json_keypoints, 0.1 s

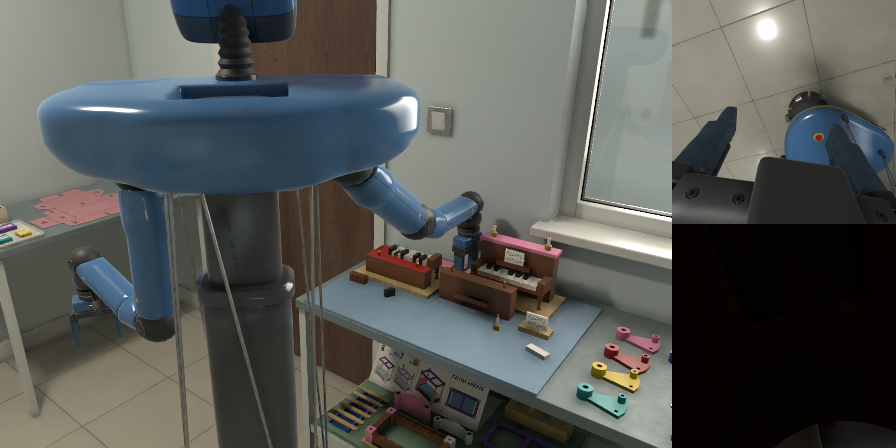R 511 -635 756, 0 0 -100, -64 77 0, 64. L 310 440 720, 0 0 -100, 30 -95 0, 94. Base. Camera -1088 -81 1563, 93 -8 -37, -9 -100 -1
{"right": {"points": [510.9, -634.0, 875.9, 538.2, -666.9, 756.2, 484.1, -602.1, 755.7]}, "left": {"points": [310.3, 440.1, 839.5, 327.2, 385.5, 719.5, 293.3, 494.4, 719.5]}, "base": [0.0, 0.0, 0.000]}

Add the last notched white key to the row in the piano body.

{"right": {"points": [511.0, -634.1, 874.6, 538.3, -667.0, 754.8, 484.3, -602.2, 754.4]}, "left": {"points": [310.3, 440.2, 839.5, 327.1, 385.6, 719.5, 293.2, 494.4, 719.4]}, "base": [-0.1, -0.1, 0.000]}
